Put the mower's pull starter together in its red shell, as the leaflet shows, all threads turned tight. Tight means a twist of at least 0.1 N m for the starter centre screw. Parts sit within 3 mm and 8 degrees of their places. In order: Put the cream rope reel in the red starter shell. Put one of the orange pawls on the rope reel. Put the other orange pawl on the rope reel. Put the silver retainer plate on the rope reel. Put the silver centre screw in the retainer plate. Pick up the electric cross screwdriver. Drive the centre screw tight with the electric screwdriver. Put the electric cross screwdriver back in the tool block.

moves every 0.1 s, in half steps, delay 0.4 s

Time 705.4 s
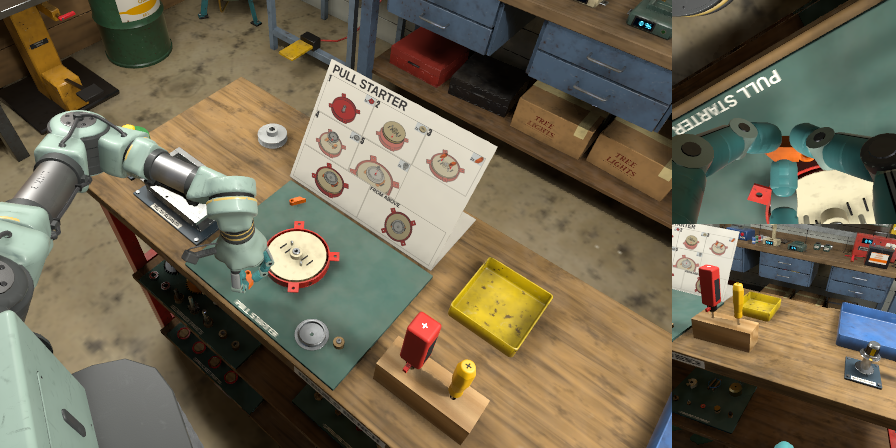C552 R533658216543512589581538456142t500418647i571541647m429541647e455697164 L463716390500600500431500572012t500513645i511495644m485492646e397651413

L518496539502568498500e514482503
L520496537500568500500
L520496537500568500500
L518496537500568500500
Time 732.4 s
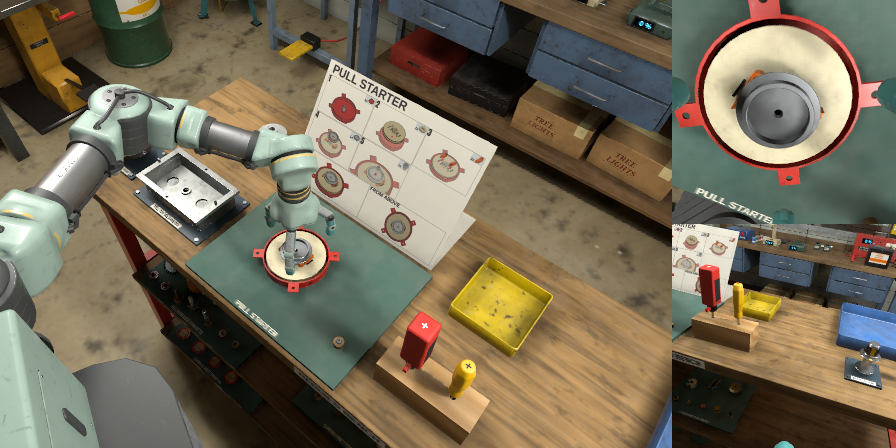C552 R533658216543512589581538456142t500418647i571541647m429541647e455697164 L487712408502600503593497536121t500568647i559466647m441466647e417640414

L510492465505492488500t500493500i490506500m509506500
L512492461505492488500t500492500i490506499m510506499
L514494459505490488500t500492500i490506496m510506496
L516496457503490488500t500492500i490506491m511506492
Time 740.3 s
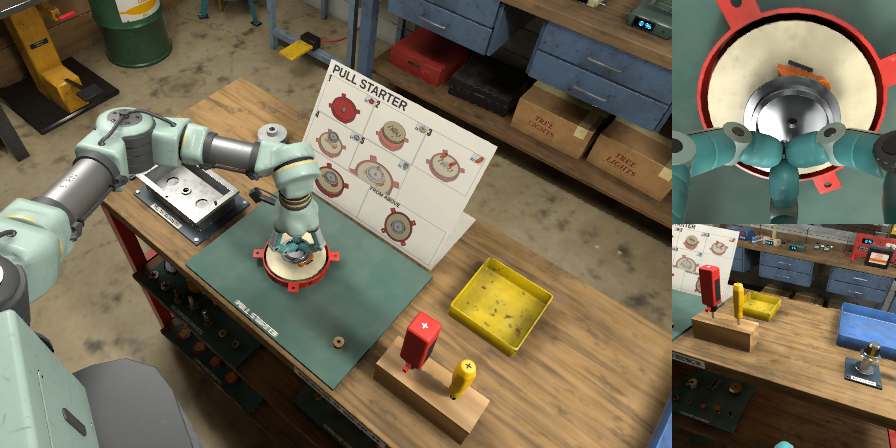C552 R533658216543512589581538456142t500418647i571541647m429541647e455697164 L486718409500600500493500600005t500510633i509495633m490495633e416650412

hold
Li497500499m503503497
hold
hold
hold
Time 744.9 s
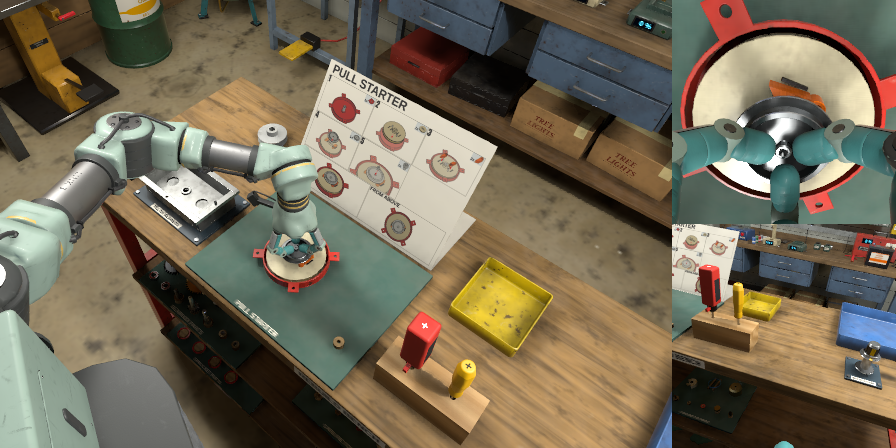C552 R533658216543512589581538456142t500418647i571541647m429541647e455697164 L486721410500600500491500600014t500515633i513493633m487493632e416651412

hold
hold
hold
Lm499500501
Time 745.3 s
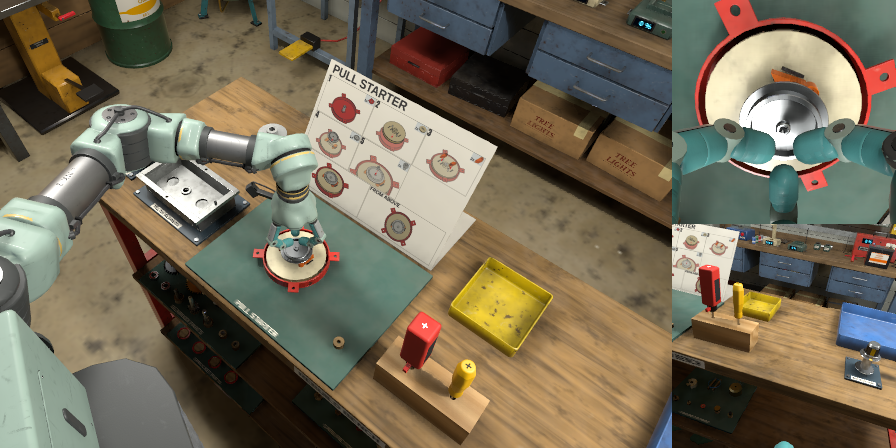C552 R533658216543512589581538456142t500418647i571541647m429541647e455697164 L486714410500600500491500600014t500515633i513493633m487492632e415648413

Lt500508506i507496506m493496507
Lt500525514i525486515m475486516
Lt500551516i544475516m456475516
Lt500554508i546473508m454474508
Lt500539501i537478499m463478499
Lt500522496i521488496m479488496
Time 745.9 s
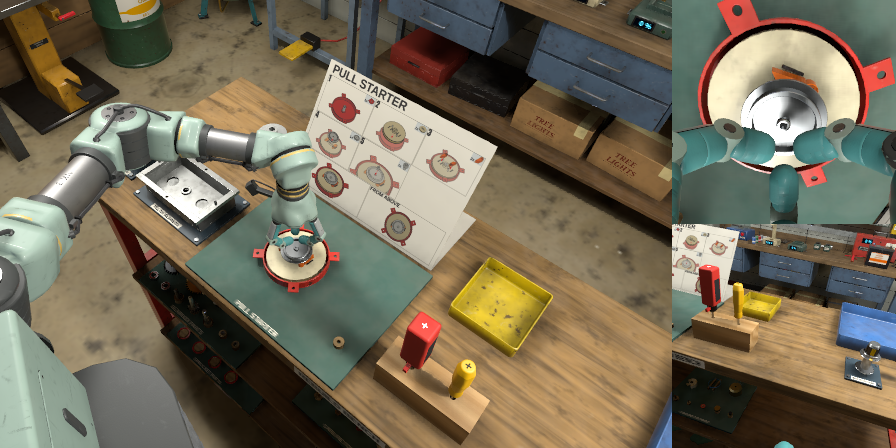C552 R533658216543512589581538456142t500418647i571541647m429541647e455697164 L486714410500600500491500600021t500519636i516491636m484491636e415648413

Lt500510498
hold
hold
hold
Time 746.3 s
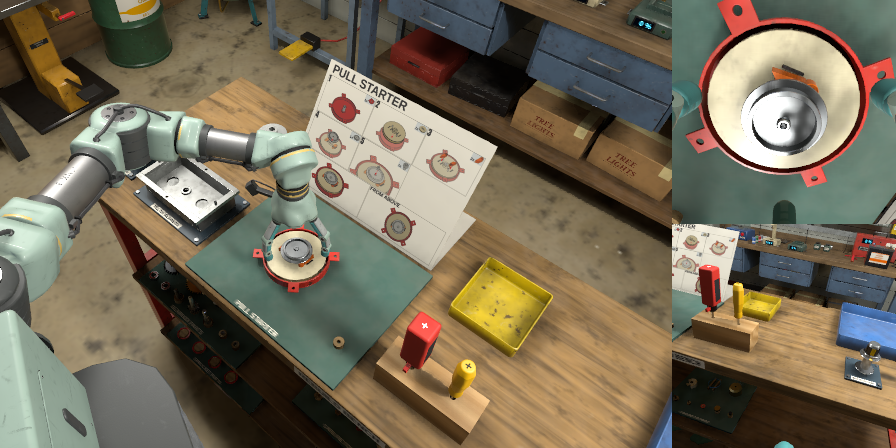C552 R533658216543512589581538456142t500418647i571541647m429541647e455697164 L486714410500600500491500600134t500575648i565463648m435463648e415648413

L506476490502498496500t500494500i496502500m504502500
L513452479506494494500t500487500i490506500m510506500
L522420465507490488500i490506500m510506500
L528402455509486486500t500491500i490505500m509505500
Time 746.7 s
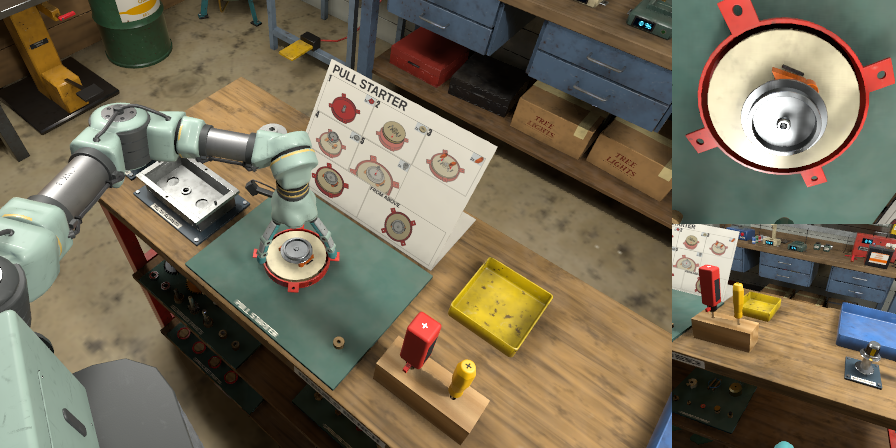C552 R533658216543512589581538456142t500418647i571541647m429541647e455697164 L486714410500600500491500600142t500582647i571459647m429459647e415648413

L532390451509484484500t500494500i491505500m509505500
L534386446509484484500t500495500i490505500m509505500
L536388446509484484500t500495500i491506500m509505500
L539390442507484482500t500494500i491506500m509505500
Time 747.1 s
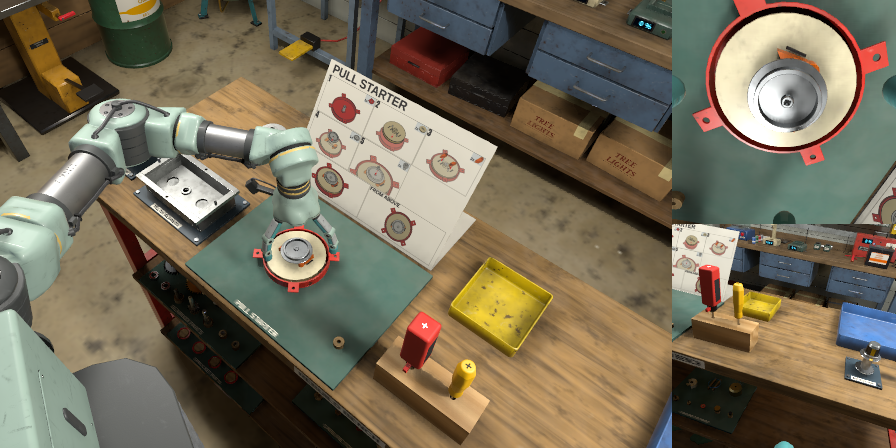C552 R533658216543512589581538456142t500418647i571541647m429541647e455697164 L489705406505600503486497599124t500570647i561465647m439465647e416644413

L545402434503480482500t500493500i490506500m510505500
L555418421499476482500t500492500i490505500m510505500
L562442411495472482500t500492500i490505500m510506500
L570462403491470482500t500492500i491505500m510506500
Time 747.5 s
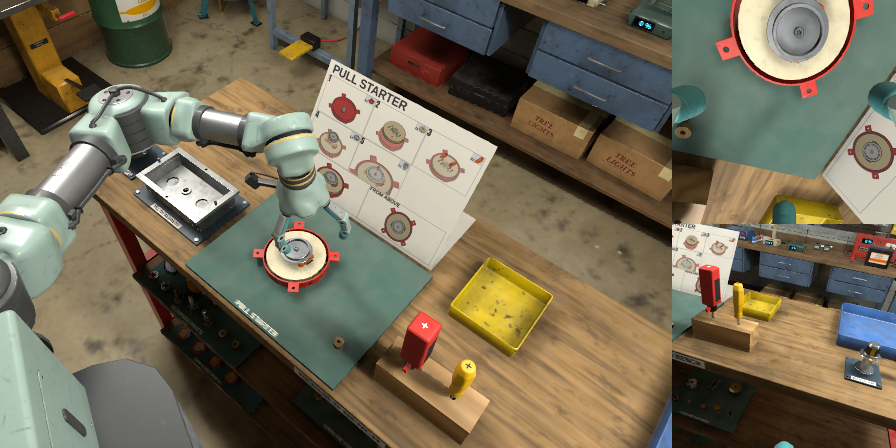C552 R533658216543512589581538456142t500418647i571541647m429541647e455697164 L496684397515598511476493597104t500564647i550471647m449471647e422636413

L572474401487470485500t500492500i496503500m504503500
L573478399485470485500t500492500i496503500m505503500
L573482399484470493500t500489500
L574488401484470501500t500497499i494503498m507504498
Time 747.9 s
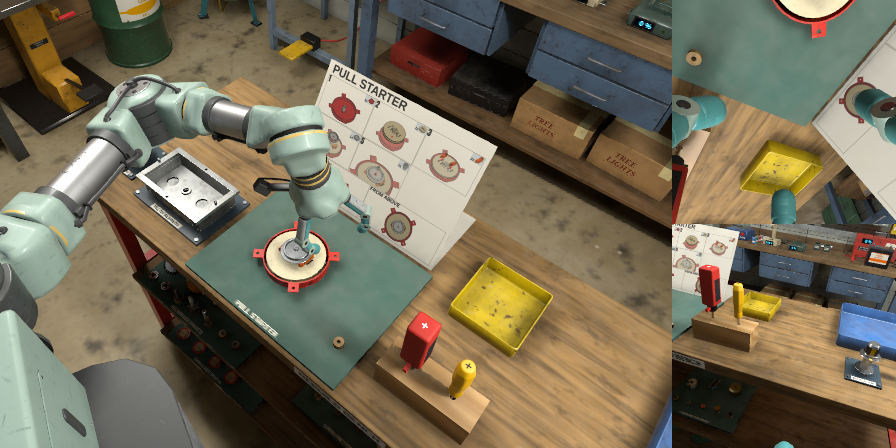C552 R533658216543512589581538456142t500418647i571541647m429541647e455697164 L506671382525596513460497592081t500554647i539477647m460477647e436632408

Re502500500 L570496407485472515500t500489497i484509495m516509495e603474423
L564502417485474525500t500497499i498501499m502501499e594466418
L557506427485476531500t500490498i493504498m507504498e586468414
L551508436485478531500t500501501i508495502m491495502
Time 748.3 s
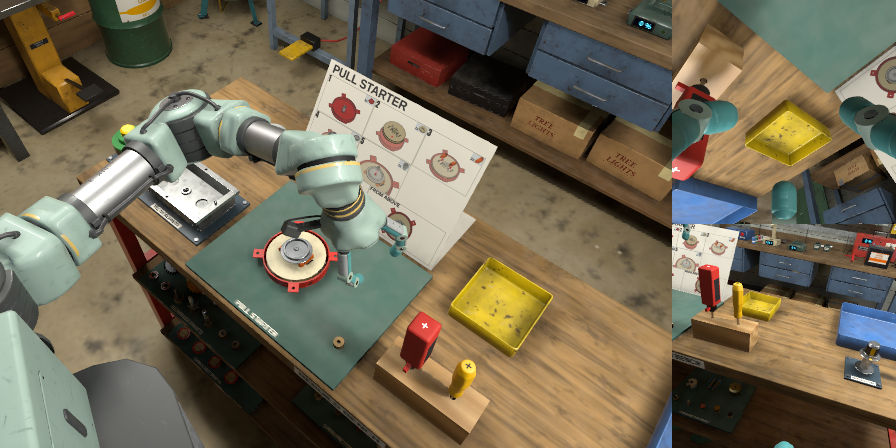C552 R533658216543512589581538456142t500418647i571541647m429541647e455697164 L521667364529595510443509582066t500543647i535480647m466480647e454633398

L540508448489482527500i507496502m493496502
L530504461493486520500
L515500477496492510500
hold
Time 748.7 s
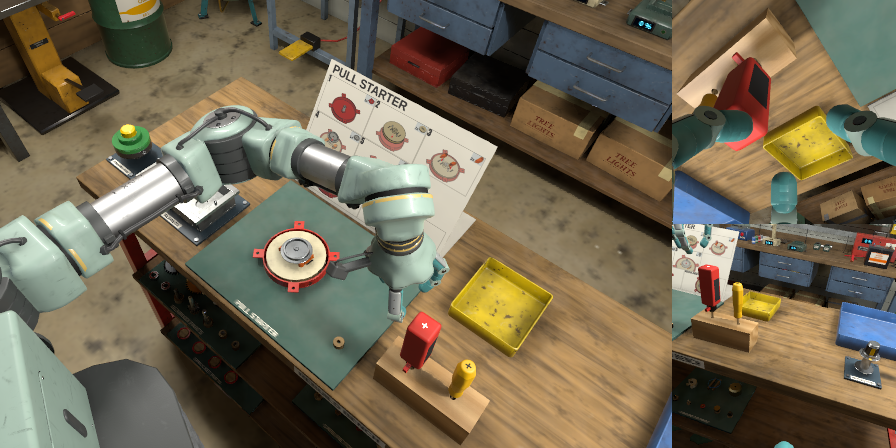C552 R533658215543512589581538456142t500418647i571541647m429541647e455697164 L532668348512599504429505570049t500536645i527485644m474485645e471627382

hold
hold
hold
hold
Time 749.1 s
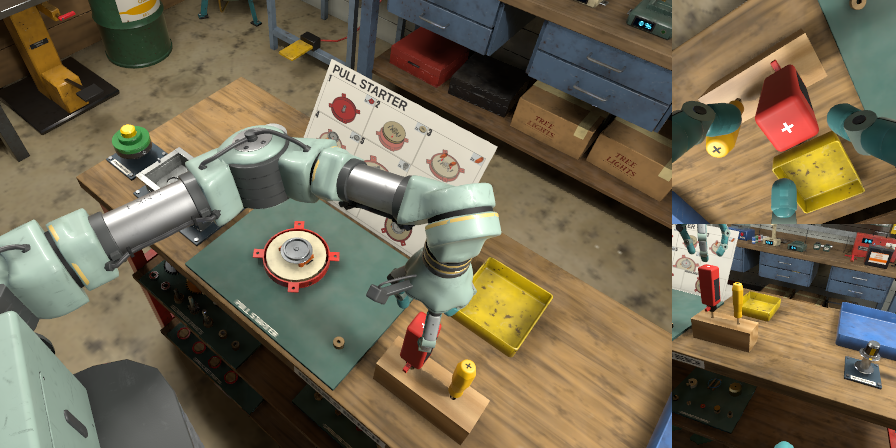C552 R533658215543512589581538456142t500418647i571541647m429541647e455697164 L538669341500600501423499564062t500539646i534481647m466481647e477625374

hold
hold
L496498502
hold
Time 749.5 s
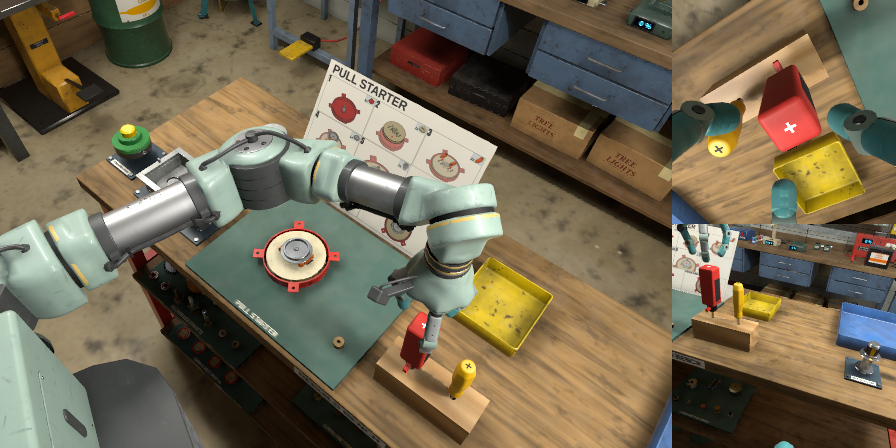C552 R533658216543512589581538456142t500418647i571541647m429541647e455697164 L538669341500600501423500564062t500539646i534481647m466481647e477625374

hold
hold
L498516506498502500500
L503536512498506500500
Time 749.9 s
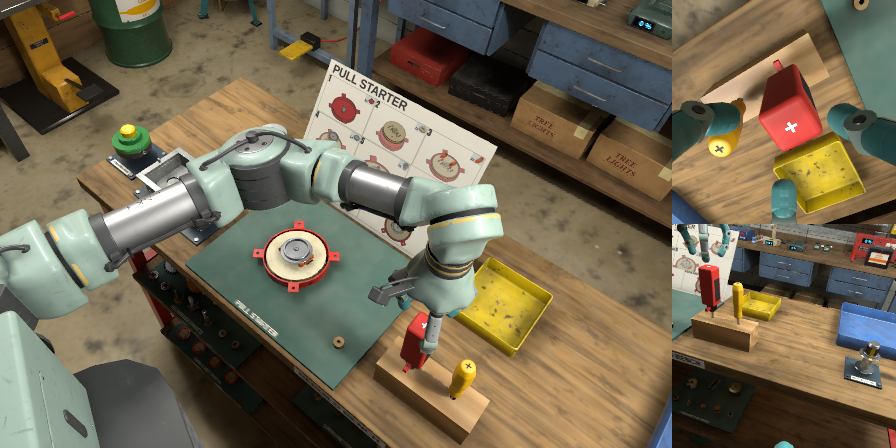C552 R533658215543512589581538456142t500418647i571541647m429541647e455697164 L538669341500600501423500564062t500539646i534481647m466481647e477625374

L503560512
L502572508500504500500
L498580504500502500500
L496580502
L496580500
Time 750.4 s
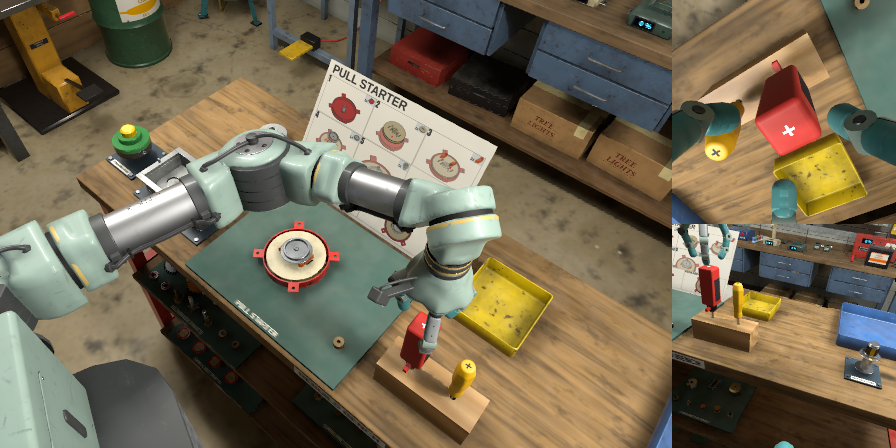C552 R533658215543512589581538456142t500418647i571541647m429541647e455697164 L538674342500600500425500566062t500539646i534481647m466481647e477629375

L496576500
L496564500
L496548502
L498528502
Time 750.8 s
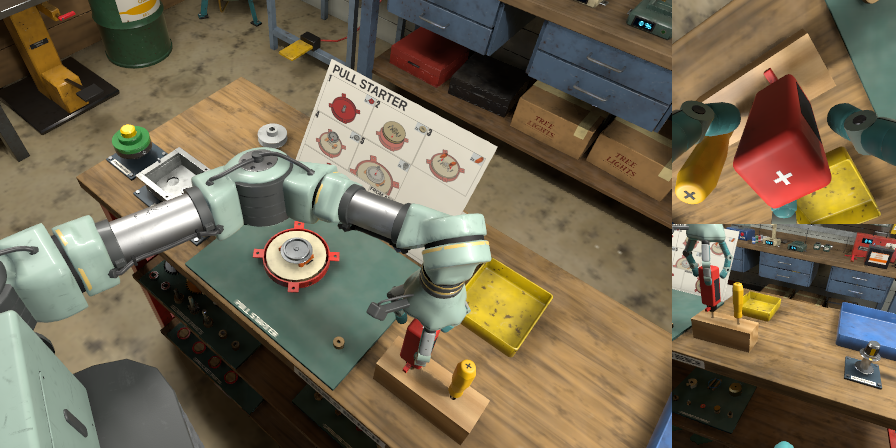C552 R533658215543512589581538456142t500418647i571541647m429541647e455697164 L539689343500600500426500567062t500539646i534481647m466481647e476640375

hold
hold
hold
hold
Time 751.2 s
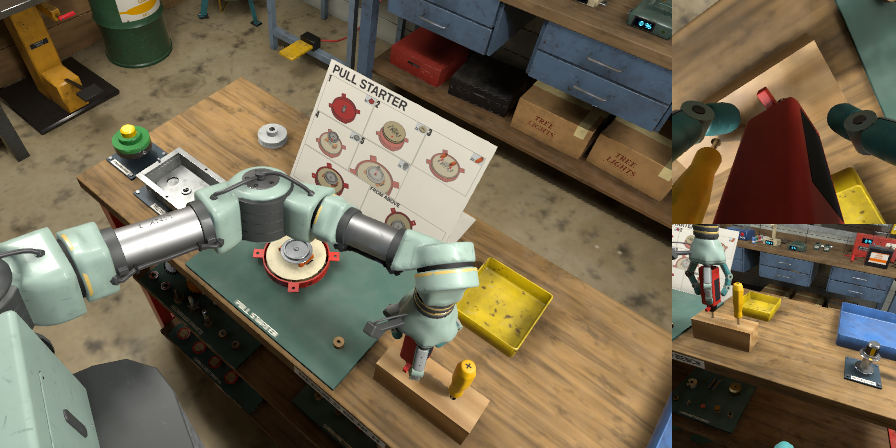C552 R533658215543512589581538456142t500418647i571541647m429541647e455697164 L539700343500600500426500567062t500539646i534481647m466481647e475646374

hold
Lt500496500i496502500m505503500
hold
Lt500496500i496502500
Lt500496500i496503500m505503500
Lt500496501i496503500m505503500
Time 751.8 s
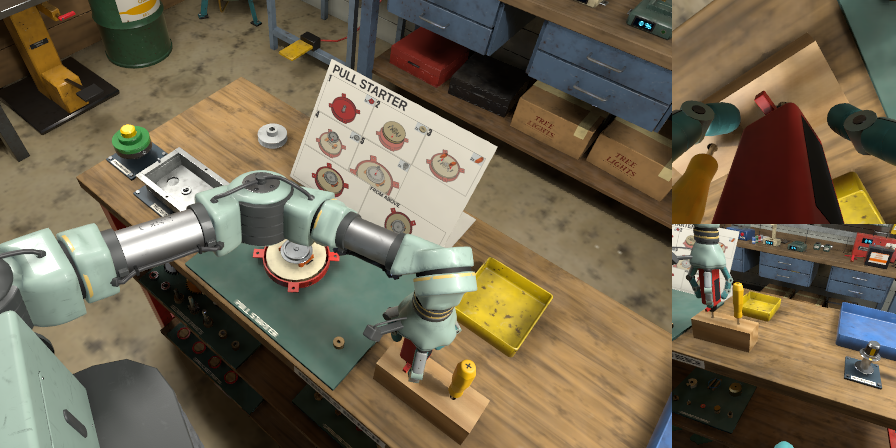C552 R533658215543512589581538456142t500418647i571541647m429541647e455697164 L539701343500600500426500567061t500538646i533481647m467481647e475647374

Lt500496501i496503500m501500500
Lt500496500i496502500
Lt500494500i500499500
Lt500494500i500499500
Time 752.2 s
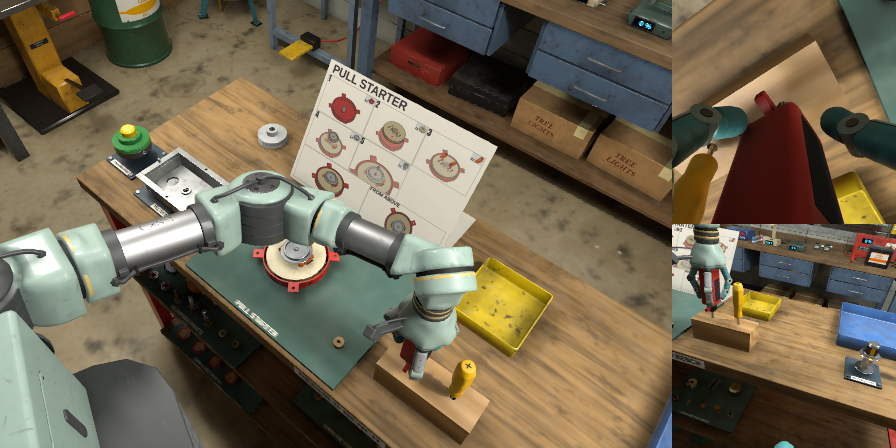C552 R533658215543512589581538456142t500418647i571541647m429541647e455697164 L539701343500600500426500567049t500533646i528484647m472484647e475647374

L496498500t500495500
Lt500496498i494504498m507504498
Lt500487494i481511492m519512492
Lt500479489i471517484m530518484
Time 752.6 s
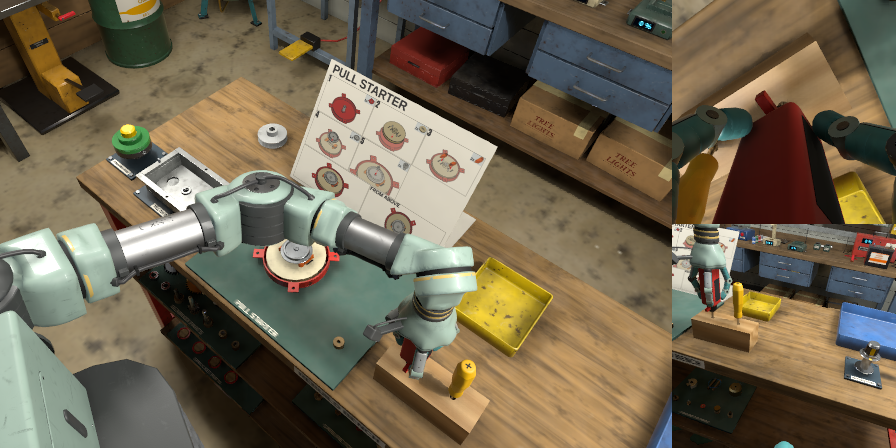C552 R533658215543512589581538456142t500418647i571541647m429541647e455697164 L539701343500600500426500567046t500527647i528484647m471483647e475647374

Lt500476488i468518482m533519481
hold
Li469516483m532517482
L496484500
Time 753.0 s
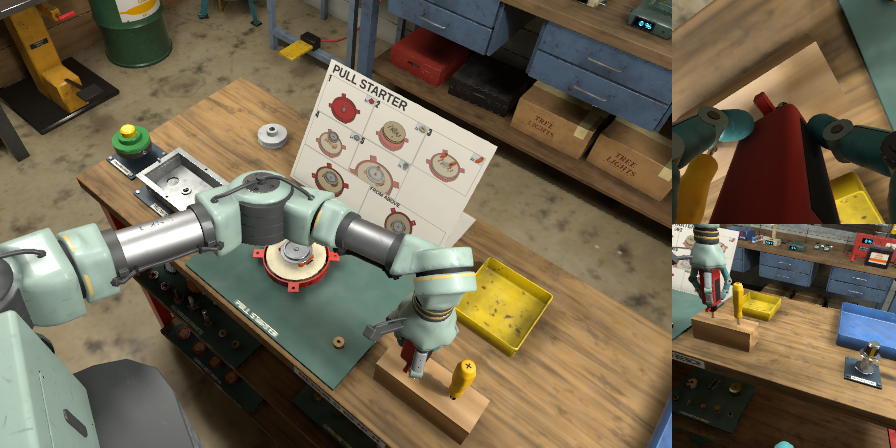C552 R533658215543512589581538456142t500418647i571541647m429541647e455697164 L539701343500600500426500567040t500524645i525486646m473485646e475647374

L496466500
L496444500
L496426502
L496416502
L498414502
L498422500
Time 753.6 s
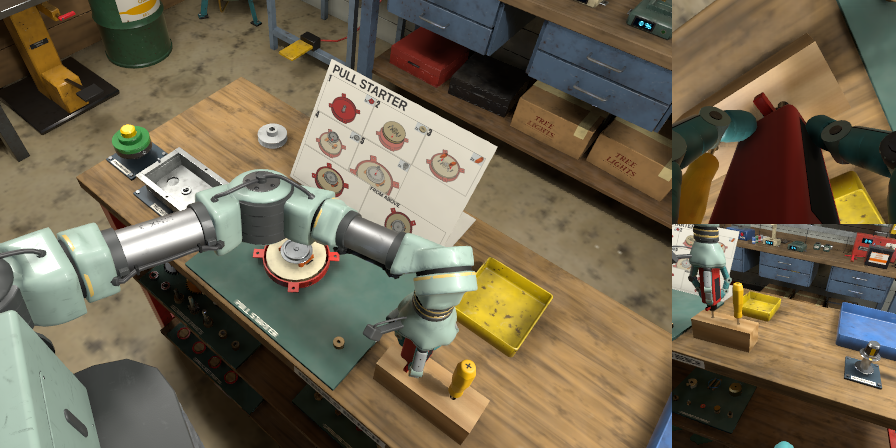C552 R533658216543512589581538456142t500418647i571541647m429541647e455697164 L539698343500600500426500567039t500524645i525486646m473486646e475644375

L498436500
L496456500
L496476500i469515483
L496488502
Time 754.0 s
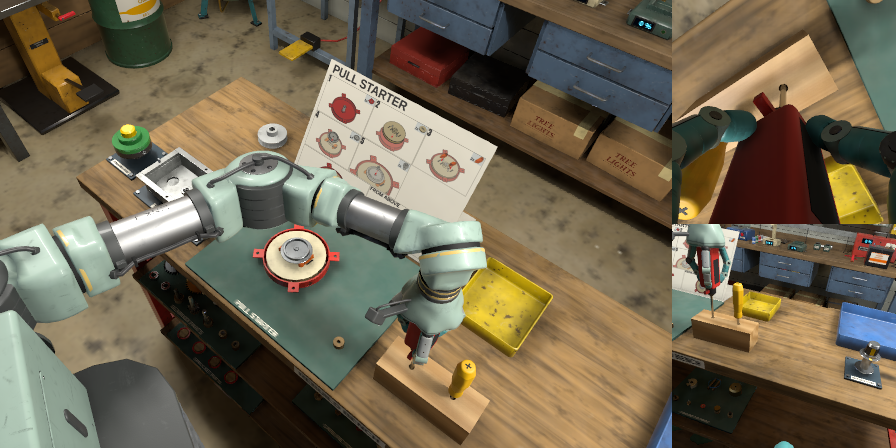C552 R533658215543512589581538456142t500418647i571541647m429541647e455697164 L539684343500600500426500567039t500524645i525486646m473486646e476634375

hold
hold
L496496500
L488496511
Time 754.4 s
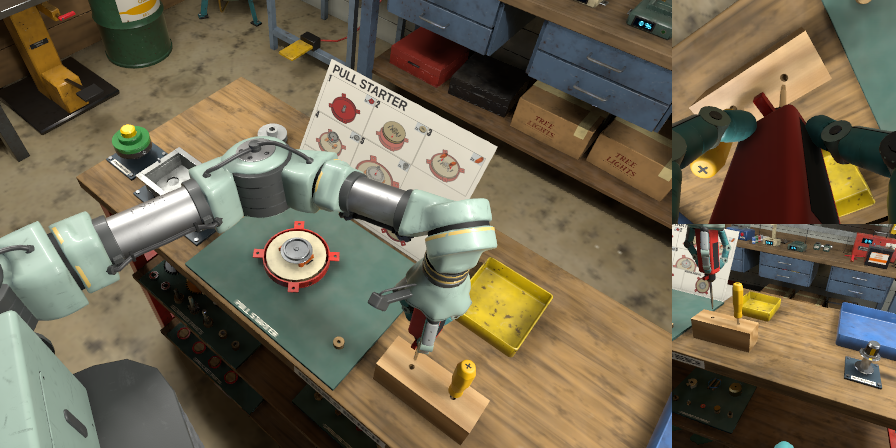C552 R533658215543512589581538456142t500418647i571541647m429541647e455697164 L539678343500600500426500567039t500523645i525486646m473486646e476630375

L473496529
L454496554
L437496575e447512568
L426496587i469514483m532516482
L422496592
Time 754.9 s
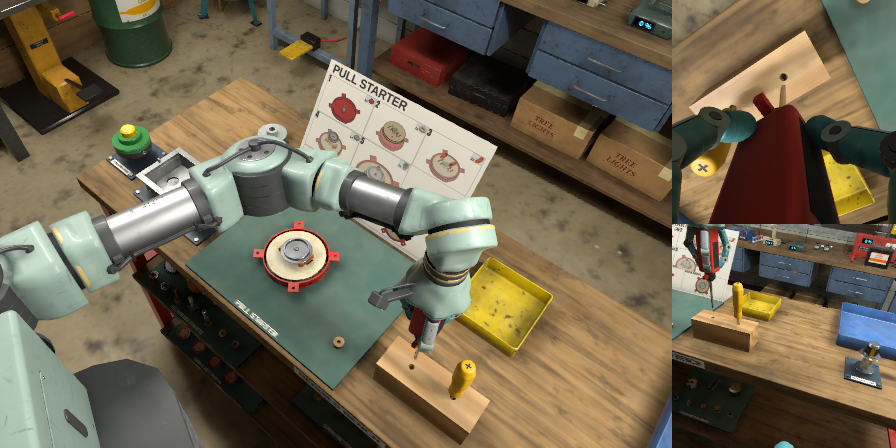C552 R533658215543512589581538456142t500418647i571541647m429541647e455697164 L538677344500600500426500567039t500523645i525486646m473486646e475630377

L422496592
L422496590
L422496592
L422496592
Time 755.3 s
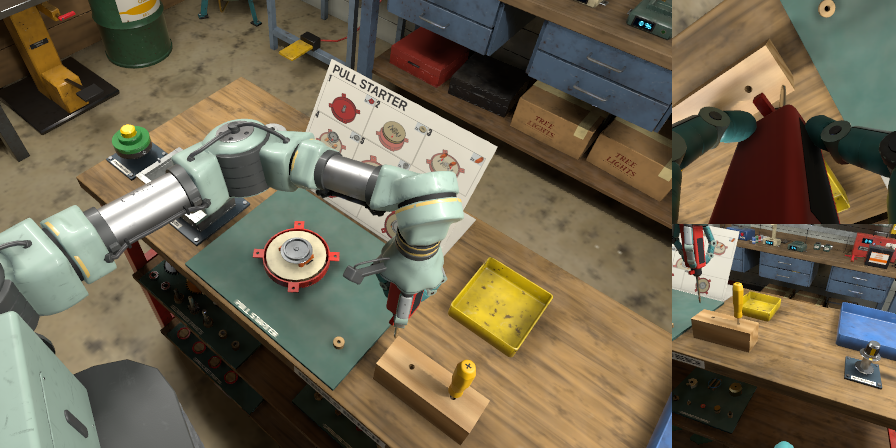C552 R533658216543512589581538456142t500418647i571541647m429541647e455697164 L527678358500600500426500567039t500523645i525486646m473486646e463632391

L422498594
L424500592
L424508592
L424516590
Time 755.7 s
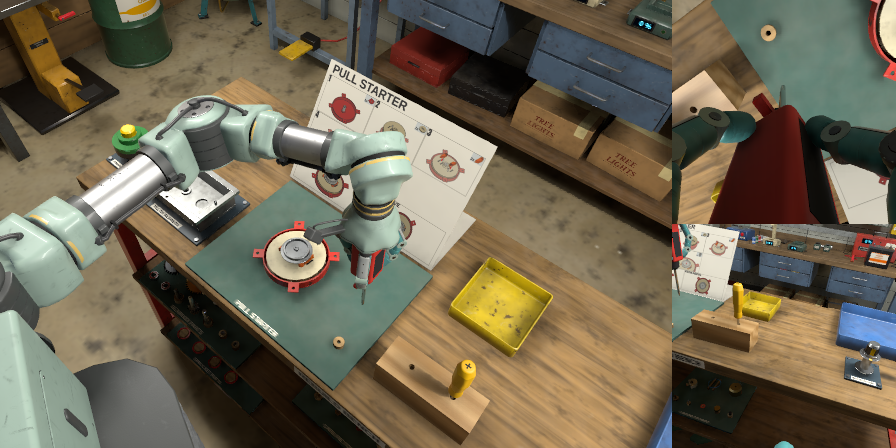C552 R533658215543512589581538456142t500418647i571541647m429541647e455697164 L513678374500600500426500567039t500523645i525486646m473486646e447632402

L426524587
L428526583
L437524575
L449520560
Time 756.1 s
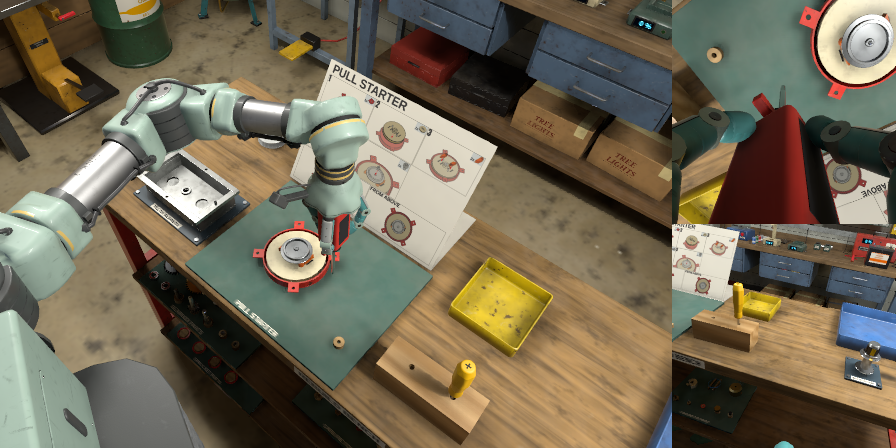C552 R533658216543512589581538456142t500418647i571541647m429541647e455697164 L500679391500600499426500567039t500523645i525486646m473486646e431633410

L466512540
Lt500478489i468514482m533516481
hold
hold
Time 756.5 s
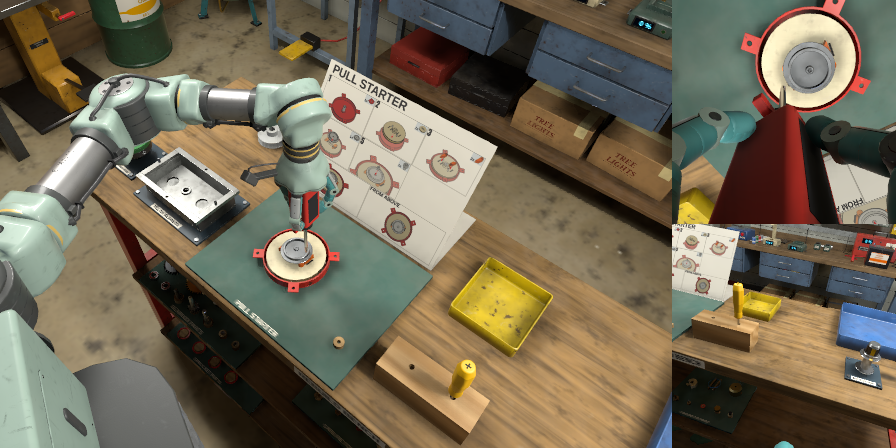C552 R533658216543512589581538456142t500418647i571541647m429541647e455697164 L488684406500600499426500567039t500523645i525486646m473486646e417635414

hold
hold
hold
L498494498
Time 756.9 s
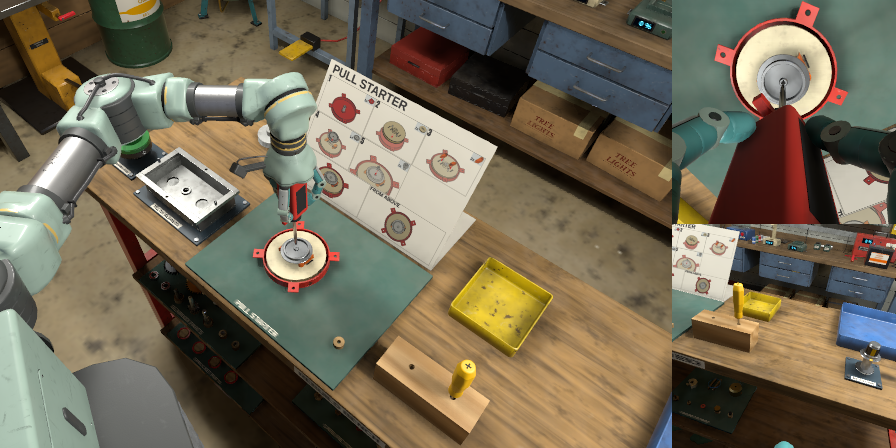C552 R533658216543512589581538456142t500418647i571541647m429541647e455697164 L485686410500600499426500567039t500523645i524485646m473485646e415635414

hold
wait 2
L498498498t499479489m534515481
L498504496502500500500
L498510496
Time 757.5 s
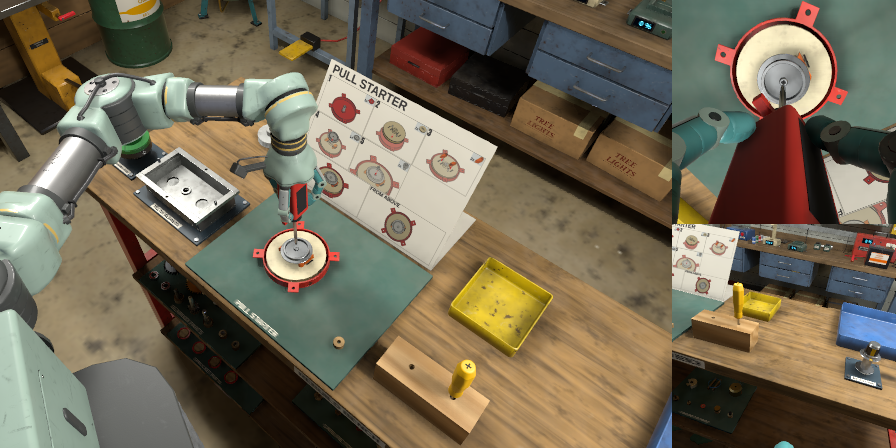C552 R533658216543512589581538456142t500418647i571541647m429541647e455697164 L485686410500600500426500567039t500523645i524485646m473485646e415635414

L500512498
L500512500
L498510500
L498512498
L498512498
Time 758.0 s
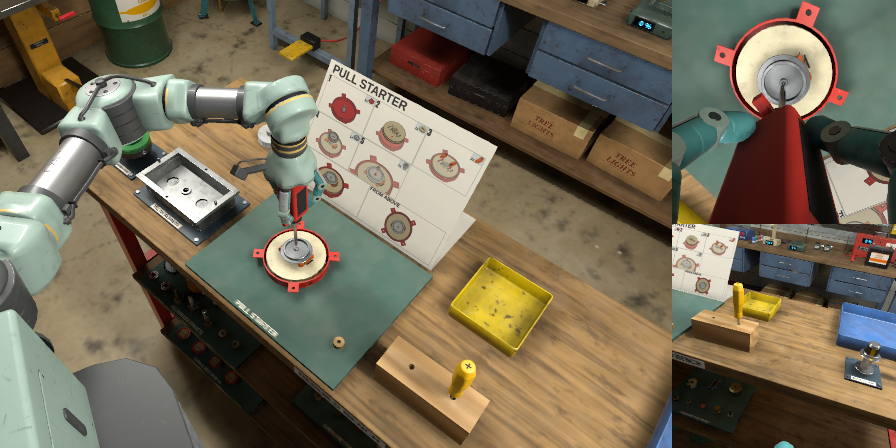C552 R533658216543512589581538456142t500418647i571541647m429541647e455697164 L485687410500600500426499567039t500523645i525485646m473485646e415636414

L498518498
L498520500
L498522500t499480490m535516480
L498524500t500478489i470518483m531517483
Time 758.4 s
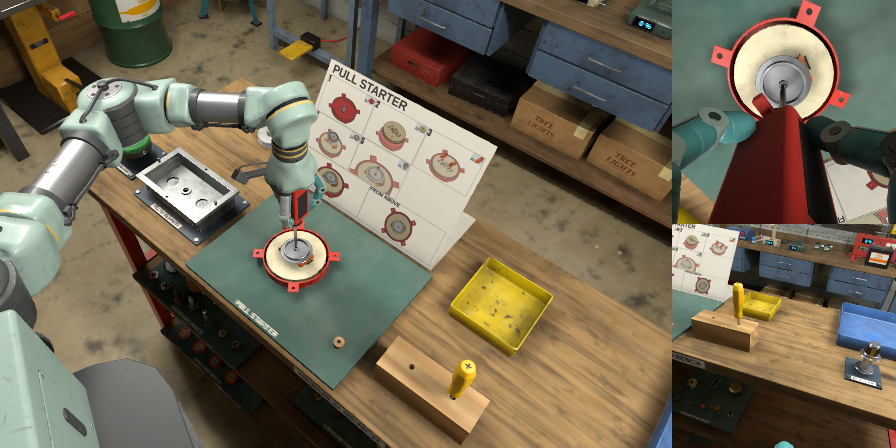C552 R533658216543512589581538456142t500418647i571541647m429541647e455697164 L485689410500600501425500567039t500523645i525485646m473485646e415637414

hold
L496526502
hold
hold
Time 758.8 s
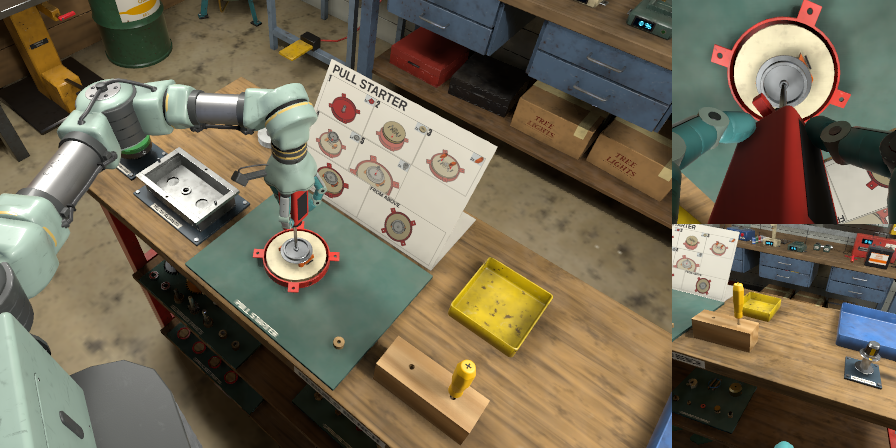C552 R533658215543512589581538456142t500418647i571541647m429541647e455697164 L485689409500600501425499567039t500523645i525486646m473485646e415637414

hold
hold
L496526502
hold
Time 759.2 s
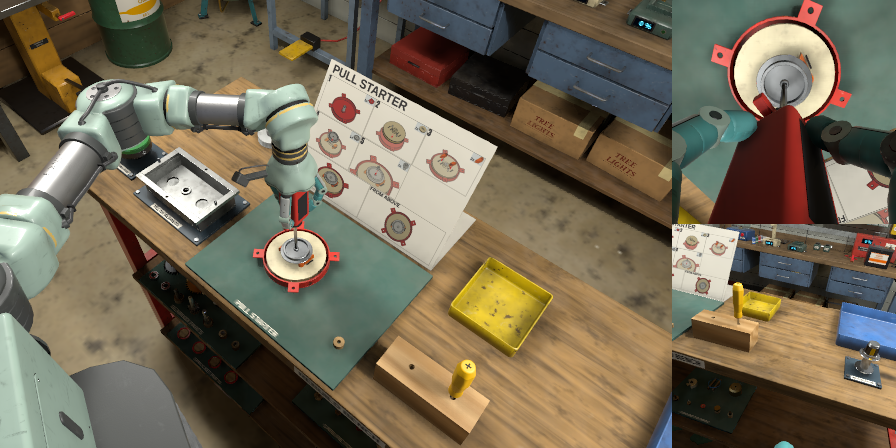C552 R533658215543512589581538456142t500418647i571541647m429541647e455697164 L485690409500600501425499567039t500523645i525486645m473486646e416637414

hold
hold
hold
L496526502
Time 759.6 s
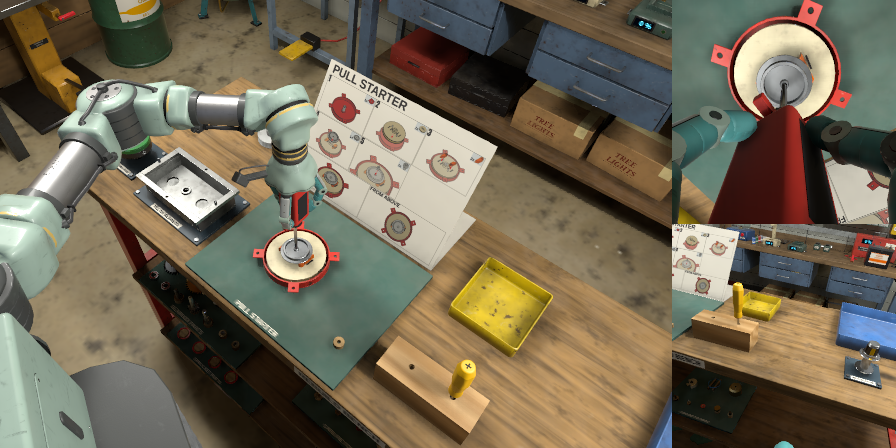C552 R533658215543512589581538456142t500418647i571541647m429541647e455697164 L485690409500600501425500567039t500523645i525486645m473486646e416637414

hold
hold
hold
L496526500
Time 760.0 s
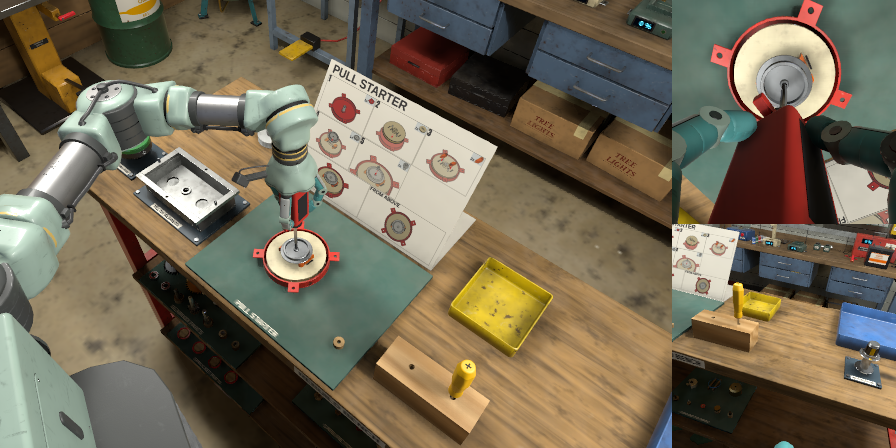C552 R533658215543512589581538456142t500418647i571541647m429541647e455697164 L485690409500600501425500567039t500523645i525486646m473486646e416638414

hold
L496526502
hold
hold
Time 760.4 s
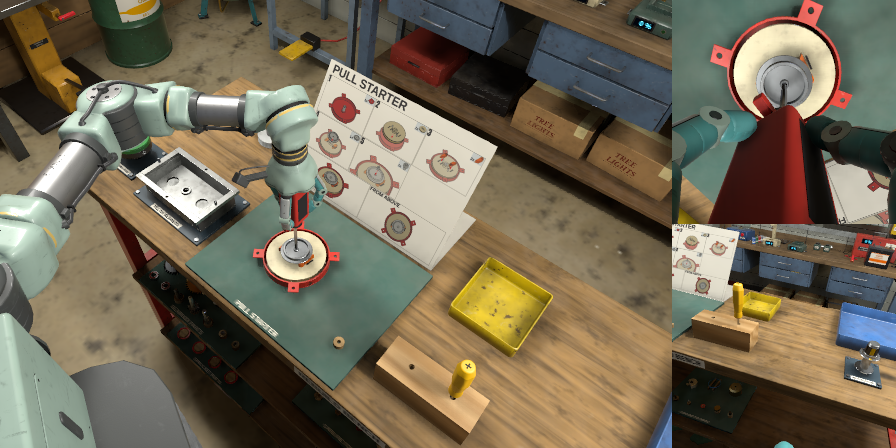C552 R533658215543512589581538456142t500418647i571541647m429541647e455697164 L485690409500600501425500567039t500523645i525486646m473486646e416638414

hold
L496524502
L496524502
hold
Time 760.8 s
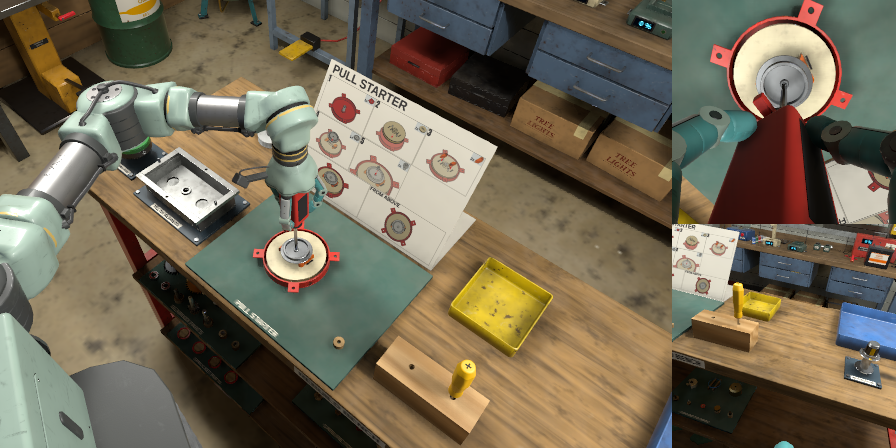C552 R533658215543512589581538456142t500418647i571541647m429541647e455697164 L485691409500600501425499567039t500523645i525486645m473486646e416638414

hold
L498524504500496500500
L498524502500488500500
L498524502500484500500
